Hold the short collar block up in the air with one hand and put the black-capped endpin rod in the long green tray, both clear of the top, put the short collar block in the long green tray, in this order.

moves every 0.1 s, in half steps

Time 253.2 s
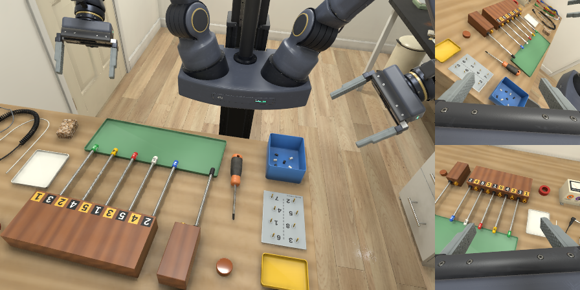C545 R425597406500565424401488490110e464510498 L573593369419559494469466588110e615521441

R501498502500500500478 L501498502
R516508484503496495500
R540524455509492489500
R560536432513490483500
R568538425513490483500
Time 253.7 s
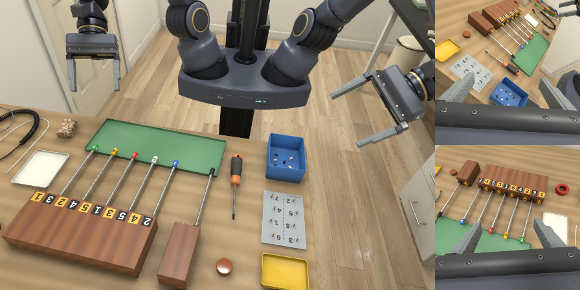C545 R435603395510570430401498483088e458511491 L574593369419559494468465588110e615521441

R572536426511494484500
R575534427508496487500
R575532427507500489500
R575532427505504490500
R573532427500506494500
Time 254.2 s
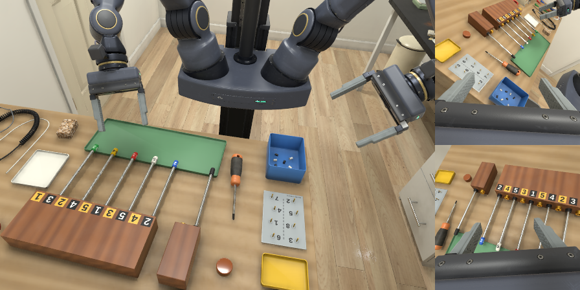C545 R455613374519574435402510483088e447516472 L574593369419559494468466588110e615521442

R574532429499510496500
R574532429497512499500
R571530428496514501500
R569532429495518504500
R571534428492522507500
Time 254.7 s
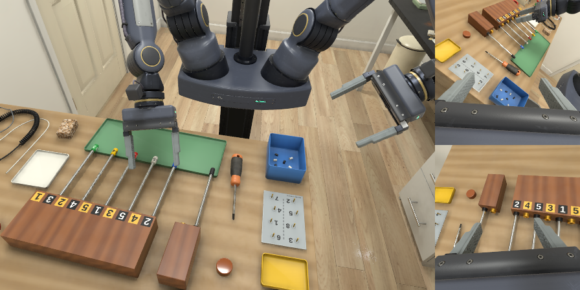C545 R475622353510572431401510496088e452521447 L574593369420559494468466588110e615521442

R569534429490526509500e579530407
R565534430489526512500e595534412
R560532434489526512500
R552530441489526510500
R536520461492518509500
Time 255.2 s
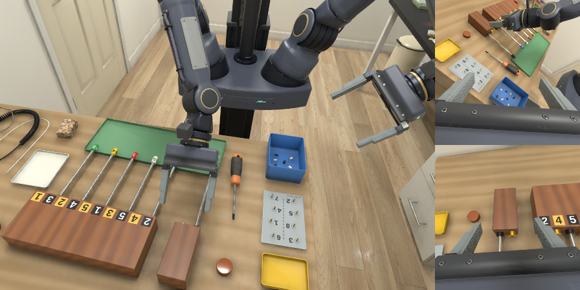C545 R492632335487565425402501518088e476531425 L574593369419559494468465588110e615521442

R512508485496508506500
hold
hold
hold
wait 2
R497496503
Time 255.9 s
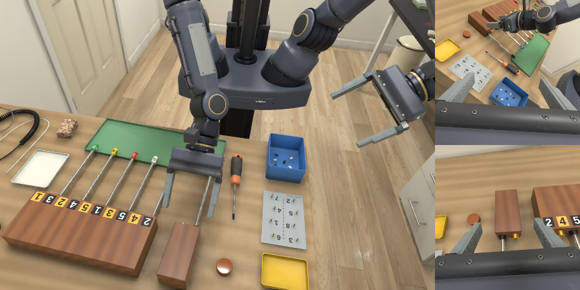C545 R492632334484564425402500520088e479533422 L574593369419559494469465588110e615521442

hold
R499498503
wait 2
R496526474
R491552448501502497500
R487562441 L498500501
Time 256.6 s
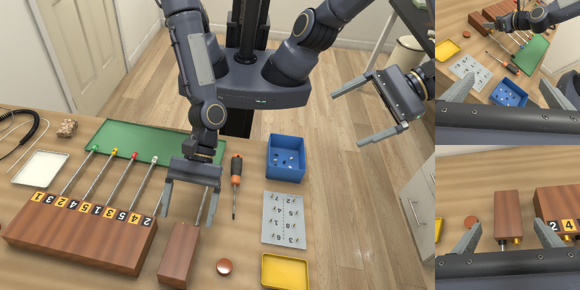C545 R491638328484565425402500521088e480539417 L574593369419559494468465588110e615521442

R488548451500500500460
R492536465498500501460
R494524477498500501460
R497512491500498500460
R499504498500498500460
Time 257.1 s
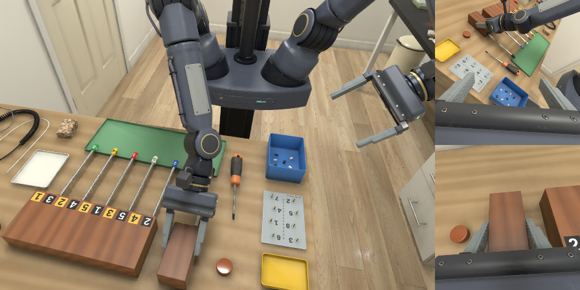C545 R489647319484564425402500521060e481549411 L574593369419559494468465588110e615521442

R499500503499500498490
R499500503499500498490
R499500503500500500490
hold
hold
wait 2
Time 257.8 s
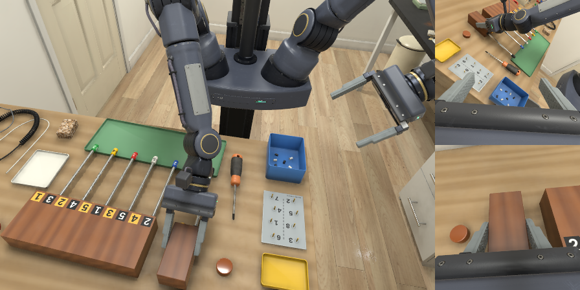C545 R489647319484564425402500521060e481549411 L574593369419559494469465588110e615521442

R499470503499502498500 L472500499502496499460
R496436508499506498500 L446502497502492499460
R490408516497514497500e513440540 L428500499501492497460
R484404527496522495500e509438546 L422496500501492497460
R478414537497528492500e502446544 L425494504501492497460
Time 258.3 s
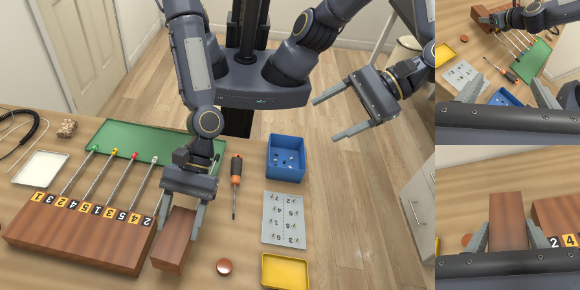C545 R488631322479564426405503530060e482538418 L560593368421560491463464586073e612520442

R472430543497534492500 L432496506499494498467
R471444547497538492500 L437496508497498497500
R472456549495538491500 L442498509497498497500
R468464551495536491500 L446500509
R469470552496538493500 L448504509497500499500
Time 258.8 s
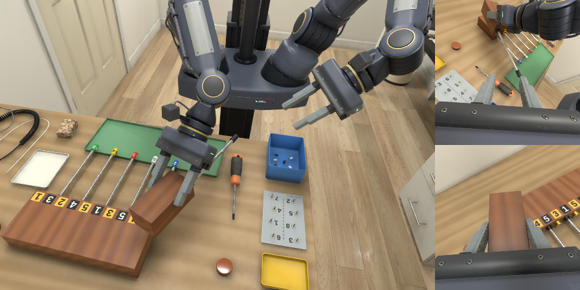C545 R481618333462564433418511557060e481527428 L544593370422562488460466585040e607518443

R468474555496538493500 L446508509497500497500
R468478555496538493500 L446508507
R466480557496538493500 L441512507497500497500
R468484555496538495500 L441518505
R469486552495534497500 L439520506497500497500
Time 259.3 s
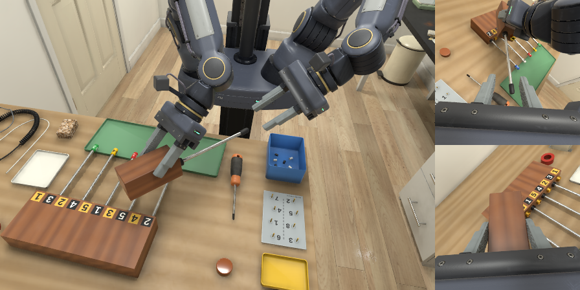C545 R471612350443565450447518583060e481523434 L527597371424563486459469586040e602518439

R473486545496528499500 L445520506
R482490529497518499500 L466512505
L490504501
hold
R501496502 L501498502
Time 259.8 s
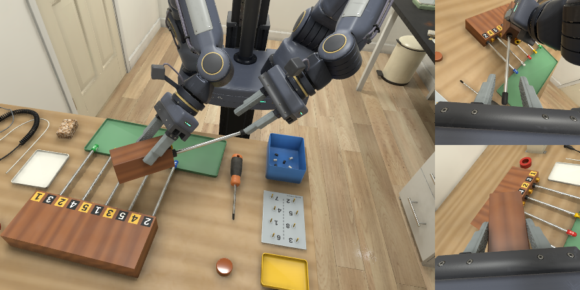C545 R468611356437565457459520589060e481522436 L520600371425564486459470586040e599519435

L497502503
L481520500499502498500
L464540499
R501498502 L460544499
L464540499498500501460
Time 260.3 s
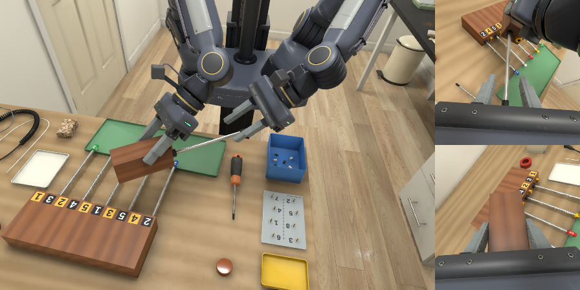C545 R468611356437565457459520589060e481521436 L513607371425565487459470586040e596522429

L475528500
L484520501
L492510503
hold
L501498502
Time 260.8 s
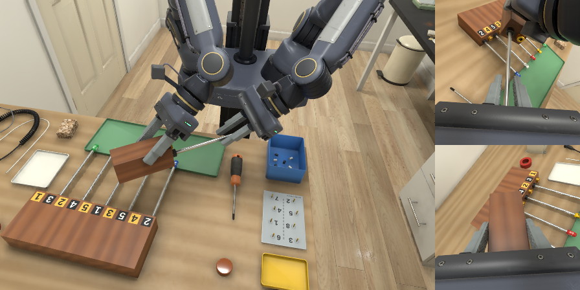C545 R468611356437565457459520589060e481521436 L509612371425564486459471587012e594525425

hold
hold
hold
R491498497 L516498510
R479498492 L532498519
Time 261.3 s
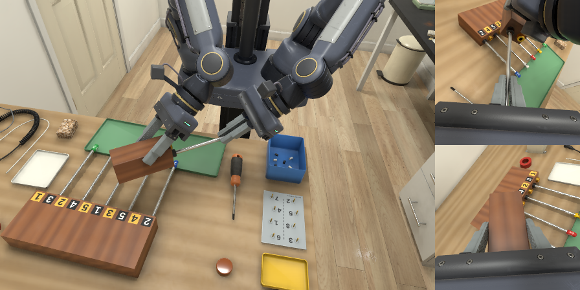C545 R467611355438565457459520589060e480522436 L510612371425564486459471586006e595525426

R471496489 L544496523
R468496487 L548496524
R468498487 L551496525
R468498487 L551498527
R468498487 L551498527
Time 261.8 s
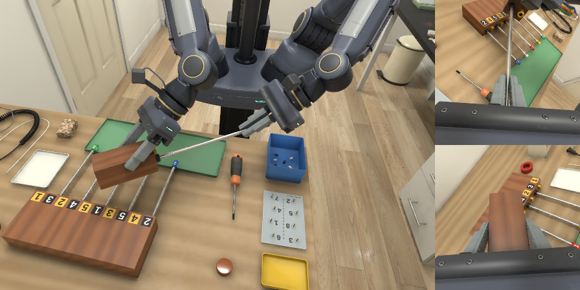C545 R458611351438565457459520589060e477523435 L523612377425564486459471587007e603522433

R469498489 L548498524
R481498494 L530496515
hold
hold
hold
hold
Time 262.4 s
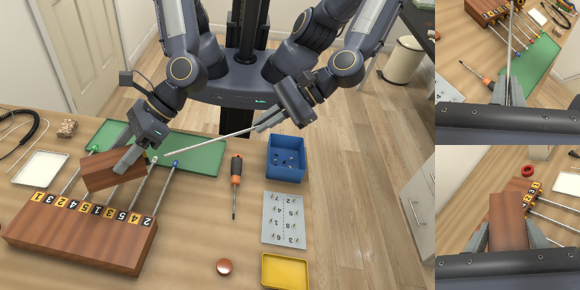C545 R454611349438565457459520589060e475523434 L530611380425565486459471587007e606520437

hold
L501496504
R503498503
hold
hold
hold
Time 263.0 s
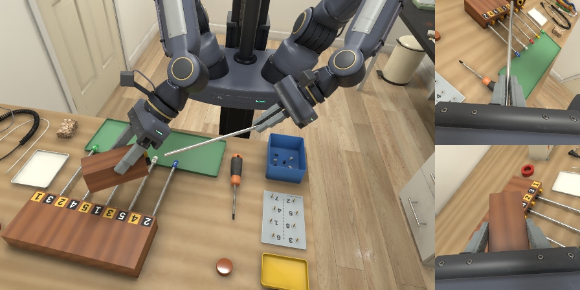C545 R455611349438565457459520589060e476523434 L530611381425565486459471587007e606520437

R488496521503510503500 L477520520497512497500
R478496541506518504500 L454542540492524494500
R470494554508522504500 L439546550487530494500
R468492563508524504500 L435540551486530496500
R466490568508524504500 L429534553486530496500
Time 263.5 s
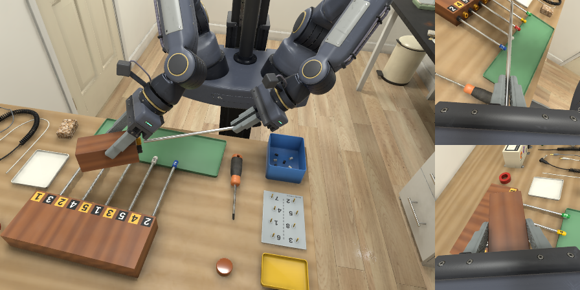C545 R448610362429565472475513596060e475522436 L516622391426568498479481596007e602524428

R466490570508524504500 L428532551487530498500
R462492576508524504500 L426534550485532501500
R459494581508526504500 L424538550486532503500
R458498583507526502500 L427542547486530503500
R456502590507528502500 L428552545486530503500
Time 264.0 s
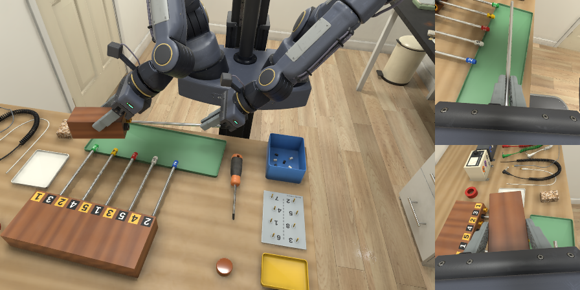C545 R437609383424565494498506600060e471518442 L496633404428568510508494599007e590533415

R455508593507528502500 L440562537489524504500
R459514587509528501500 L455570530491518503500
R471516566507522502500 L477562518494510502500
R482518546504516501500 L490550508497504503500
R490516528503512501500 L499536503499502503500
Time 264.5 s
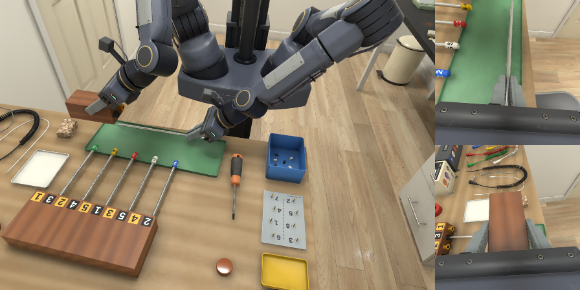C545 R428614401424564514518501598060e467518445 L487650410428568515521500598007e583551402

R497512516500508500500 L503526501
R499504509500504500500 L503512501
hold
hold
hold
L501498502500500500517
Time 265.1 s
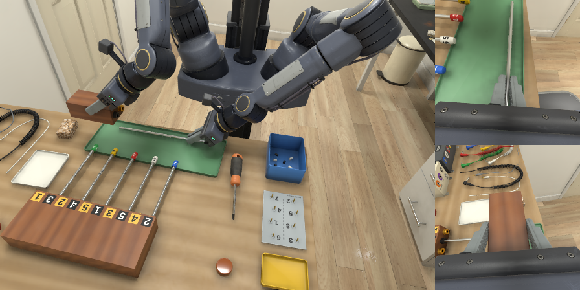C545 R428616402425564516521500598060e467518444 L487652410428568515521500598007e583556400

hold
hold
hold
hold
hold
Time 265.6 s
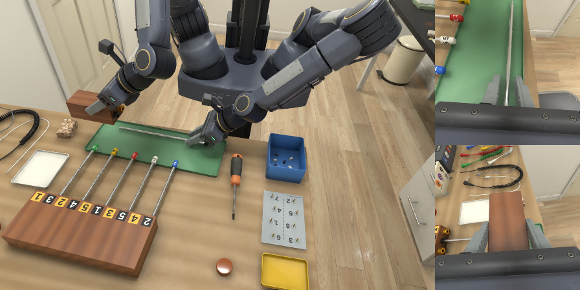C545 R428616402425564516521500598060e467518444 L487652410428568515521500598024e583555400

L504482501
L510452499
L522426497
L536414494e527416556
L546412493
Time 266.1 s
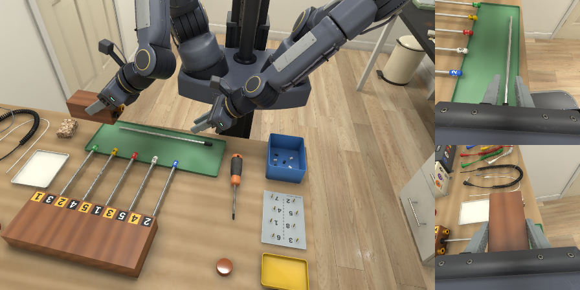C545 R428616402425564516521500598060e467518444 L493636408428568515521500598024e586541409

L554414493
L558416489
L559422489
L550438492
L525472498
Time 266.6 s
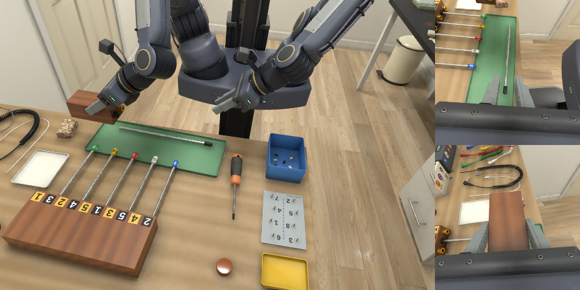C545 R428615402425564516521500598060e467518444 L507616406428568515521500598024e597524428

L506494500
L500500500
hold
R514506510
R537524523
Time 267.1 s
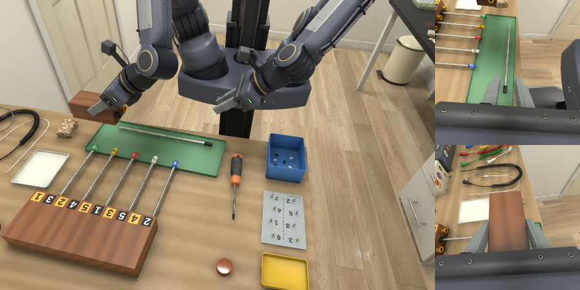C545 R430617403425564516521501598060e468518444 L507616406428568515521500598024e597523428

R547546529
R540568525502500499500
R524582515
R511582509
R506570506
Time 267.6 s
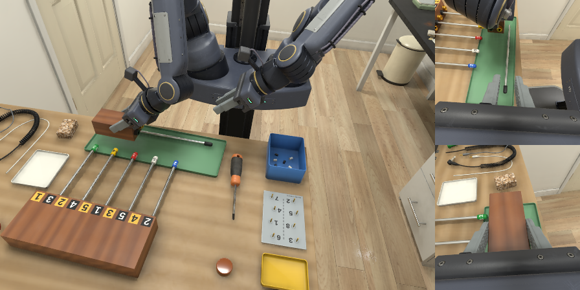C545 R437637408425564516521499598060e474526430 L507617405428568515521500598024e597523428

R503552503
R501536502
R501526502
R501516502
hold
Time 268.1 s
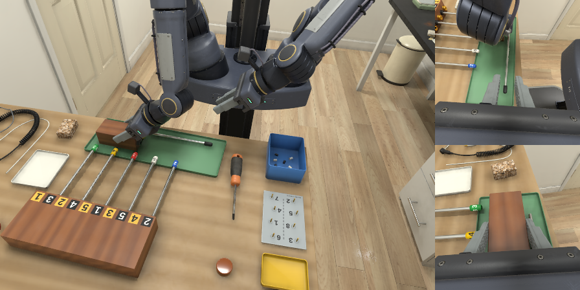C545 R437646408425564516521500598060e477533422 L507616406428568515521500598024e597523428

hold
R501498502501500502500
hold
hold
R501500502500500500515
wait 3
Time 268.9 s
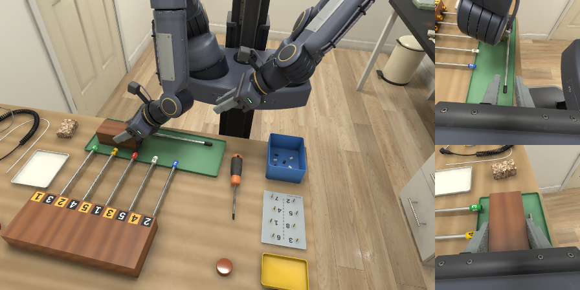C545 R437646408425564516521500598060e477533422 L507616406428568515521500598024e597523428

hold
R501498502
R504480501
R515452499
R525424498
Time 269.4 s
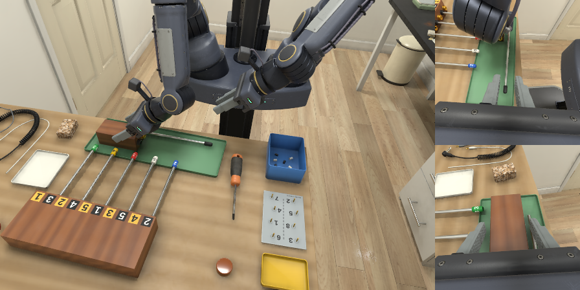C545 R439641408425564516521500598075e477530426 L507617406428568515521500598024e597523428

R528410495
R530404494
R532402494
R526424496
R513466500
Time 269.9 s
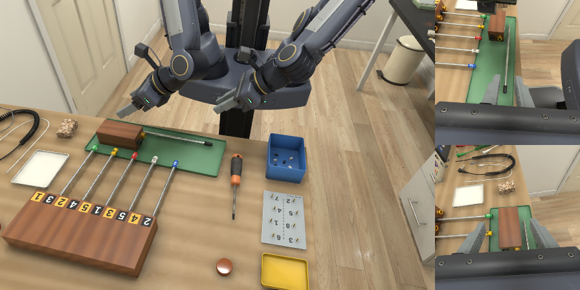C545 R447617406425564516521500598075e474518442 L507616406428568515521500598024e597523428

hold
hold
hold
R499498503
hold
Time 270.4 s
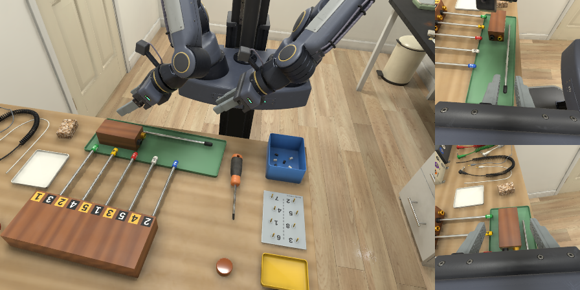C545 R447617406425564516521500598075e474518443 L507616406428568515521500598024e597523428

hold
hold
hold
hold
hold
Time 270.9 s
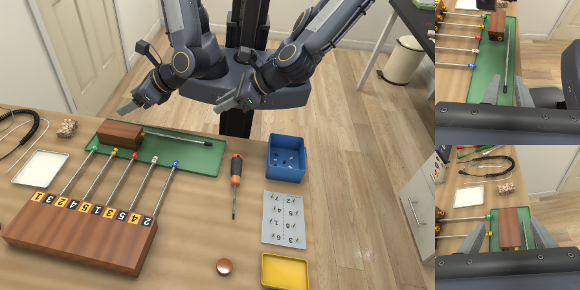C545 R447617406425564516521500598075e474518443 L507616406428568515521500598024e597523428

done
